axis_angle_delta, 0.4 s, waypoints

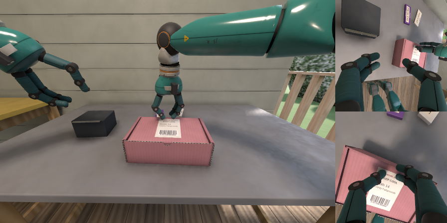R 581 0 99, 20 3 -98, 39 -92 5, 20, tips 0 -20 145, 12 19 147, -12 17 146. L 493 252 198, 38 -44 -81, 7 -86 50, 50, tips 0 34 145, 12 -33 147, -12 -33 146. Base. Head 0 22. Camera 200 0 265, 93 0 -37, 0 -100 0

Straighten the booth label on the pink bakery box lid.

right position: 0.1 -0.5 -0.1; rotation: -0.72 -0.38 -0.58 0.4; gripper: 2.0; thumb: 0.0 0.0 0.0; index: 0.0 0.0 0.0; middle: 0.0 0.1 0.1
left position: 0.0 0.0 0.0; rotation: -0.04 0.42 0.90 0.1; gripper: 4.9; thumb: 0.0 0.0 0.0; index: 0.0 0.0 0.0; middle: 0.0 0.0 0.0
base: 0.0 0.0 0.0
